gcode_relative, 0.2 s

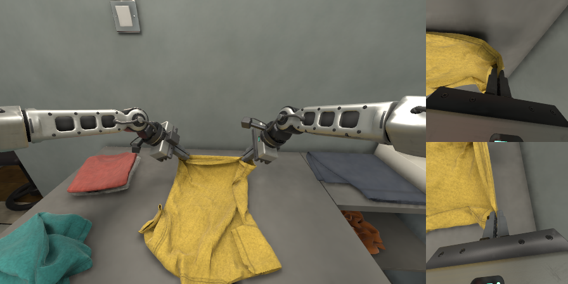R 637 39 879, 32 50 -80, 87 17 46, 4. L 598 240 878, 48 -45 -75, 87 17 46, 3. Base. Head 14 29. Camera 128 23 1206, 85 22 -48, 25 -97 0

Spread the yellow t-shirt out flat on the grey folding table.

T1 G91 G1 X18.6 Y3.3 Z-23.1 A0.0 B-2.5 C0.2 S5.8
T2 G91 G1 X19.0 Y2.9 Z-23.2 A1.5 B-2.6 C0.5 S0.0
